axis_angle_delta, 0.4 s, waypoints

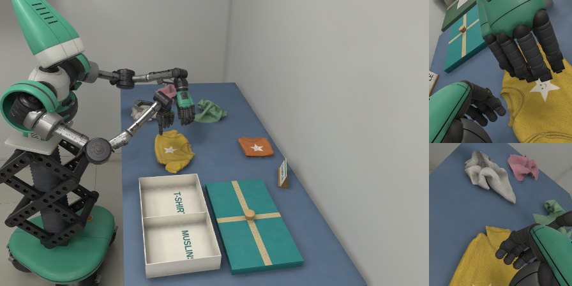R 507 65 118, 0 0 -100, -6 100 0, 49, tips 15 15 124, 21 79 125, 4 79 125, -12 79 122, -28 81 109. L 588 172 115, -1 0 -100, -38 92 0, 49, tips 15 -15 124, 21 -79 126, 4 -79 125, -12 -79 121, -28 -81 109. Base. Camera 738 -1452 990, 1 85 -52, 100 3 7

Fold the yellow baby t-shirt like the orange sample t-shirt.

right position: -1.2 5.6 -4.5; rotation: 0.03 -0.02 1.00 9.4; gripper: 4.9; thumb: 0.0 0.0 0.0; index: 0.0 0.0 0.0; middle: 0.0 0.0 0.0; ring: 0.0 0.0 0.0; little: 0.0 -0.1 0.0
left position: 1.0 -2.6 -4.4; rotation: 0.00 0.00 -1.00 9.4; gripper: 4.9; thumb: 0.0 -0.1 0.0; index: 0.0 0.0 0.0; middle: 0.0 0.0 0.0; ring: 0.0 0.0 0.0; little: 0.0 0.1 0.0
base: 0.0 0.0 0.0
